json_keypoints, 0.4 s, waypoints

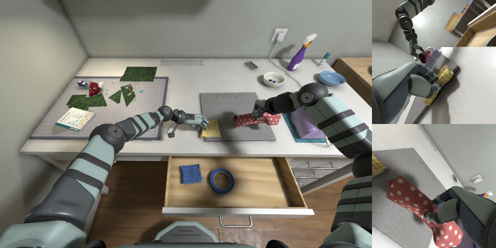R 588 -315 225, 0 -1 -100, 100 -1 0, 5, tips 11 24 105, 19 43 106, 4 41 104, -11 40 103. L 576 -81 146, 7 -51 -86, 5 86 -50, 0, tips 14 -36 102, 18 -49 104, 3 -49 104, -11 -47 102. Base. Head 0 52. Camera 131 -2 755, 61 0 -79, 0 -100 0
{"right": {"points": [588.0, -313.8, 344.7, 575.2, -314.7, 224.7, 600.4, -314.9, 224.6], "thumb": [11.2, 24.0, 105.2], "index": [18.6, 43.1, 105.8], "middle": [3.6, 40.6, 104.0], "ring": [-10.9, 39.7, 102.9]}, "left": {"points": [567.0, -20.7, 248.7, 576.2, -72.8, 140.5, 575.2, -90.2, 150.7], "thumb": [13.7, -36.3, 101.6], "index": [17.8, -49.1, 104.2], "middle": [3.3, -49.2, 104.0], "ring": [-10.7, -47.3, 102.2]}, "base": [0.0, 0.0, 0.000], "head": [0.001, 0.907]}

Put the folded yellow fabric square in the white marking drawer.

{"right": {"points": [549.0, -326.2, 344.2, 539.8, -327.0, 224.2, 559.8, -327.2, 224.3], "thumb": [13.5, 42.1, 100.4], "index": [17.3, 35.7, 102.6], "middle": [3.6, 39.9, 103.5], "ring": [-10.7, 38.2, 102.3]}, "left": {"points": [567.4, -21.1, 251.4, 575.9, -73.2, 143.1, 574.8, -90.4, 153.2], "thumb": [13.4, -39.2, 100.4], "index": [17.8, -45.0, 103.2], "middle": [3.3, -47.8, 103.4], "ring": [-10.7, -46.3, 102.3]}, "base": [0.2, -0.2, 0.000]}
